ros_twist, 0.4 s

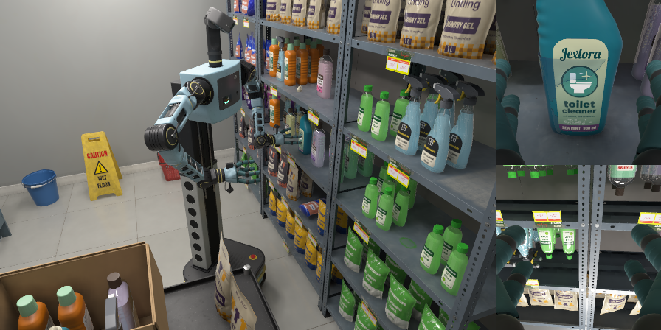R 322 -181 1060, 77 64 0, -64 77 0, 90, tips 19 -53 131, 19 53 131, -19 53 131, -19 -53 131. L 269 456 968, 68 74 0, 74 -68 0, 112, tips 19 66 131, 19 -66 131, -19 -66 131, -19 66 131. Camera 918 -1348 1772, -42 78 -46, 89 46 -4

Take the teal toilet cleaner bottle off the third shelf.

right_twist: {linear: {x: 0.001, y: 0.000, z: 0.000}, angular: {x: 0.00, y: 0.00, z: 0.00}}
right_gripper: {position: 0.090}
right_thumb: {thumb_x: 0.000, thumb_y: 0.000, thumb_z: 0.000}
right_index: {index_x: 0.000, index_y: 0.000, index_z: 0.000}
right_middle: {middle_x: 0.000, middle_y: 0.000, middle_z: 0.000}
right_ring: {ring_x: 0.000, ring_y: 0.000, ring_z: 0.000}
left_twist: {linear: {x: 0.076, y: 0.083, z: 0.001}, angular: {x: 0.00, y: 0.00, z: 0.00}}
left_gripper: {position: 0.112}
left_thumb: {thumb_x: 0.000, thumb_y: -0.003, thumb_z: 0.003}
left_index: {index_x: 0.000, index_y: 0.005, index_z: 0.003}
left_middle: {middle_x: 0.000, middle_y: 0.005, middle_z: 0.003}
left_ring: {ring_x: 0.000, ring_y: -0.005, ring_z: 0.003}
